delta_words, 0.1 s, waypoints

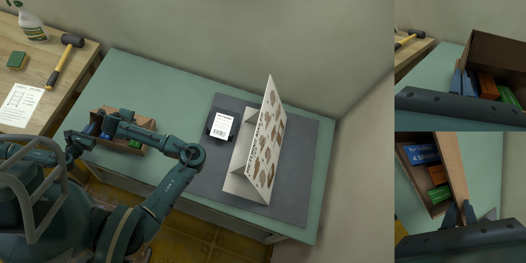R -217 1083 555, 16 86 48, 26 -50 83, 19. L -399 1145 578, 28 25 93, 95 3 -30, 2. Base. Camera 1262, 4 90 43, 100 -5 0

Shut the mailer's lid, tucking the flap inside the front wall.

R right 2 down 7 away 2 tipaway 1 close 1 L right 1 up 1 tipright 1 open 12 B500500500
